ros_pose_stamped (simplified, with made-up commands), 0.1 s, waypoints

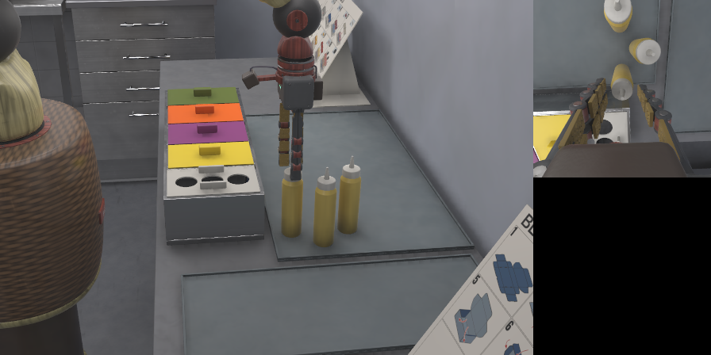R 574 -65 159, 0 0 -100, 4 -100 1, 48. Base. Camera 424 -1225 749, 8 88 -47, 100 -8 1
pose: {position: {x: 0.5736, y: -0.0649, z: 0.1594}, orientation: {x: 1.000, y: 0.018, z: 0.001, w: 0.002}}
gripper: {position: 0.0483}
base: {forward: 0.0000, left: 0.0000, turn_left: 0.000}

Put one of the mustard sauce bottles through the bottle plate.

pose: {position: {x: 0.5743, y: -0.0647, z: 0.1459}, orientation: {x: 1.000, y: 0.022, z: 0.007, w: 0.003}}
base: {forward: 0.0009, left: -0.0004, turn_left: 0.000}
